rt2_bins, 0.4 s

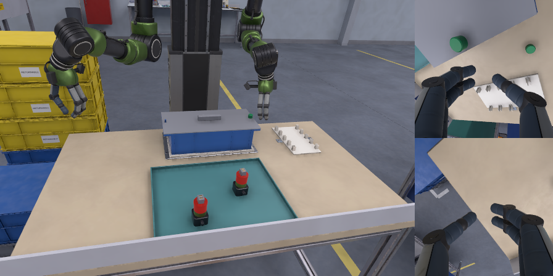R 340 -460 191, 0 0 -100, 45 90 0, 22, tips 0 -20 145, 12 19 147, -12 19 147. L 271 227 111, 33 -2 -94, -79 54 -29, 26, tips 0 22 145, 12 -21 147, -12 -21 147. Base. Camera 1145 -202 561, -83 19 -52, 19 98 5

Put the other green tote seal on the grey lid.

0 128 128 128 128 128 128 210 128 128 128 128 128 128 128 128 128 93 136 121 132 169 37 203 128 128 128 128 128 128 128 128 128 128 128 128
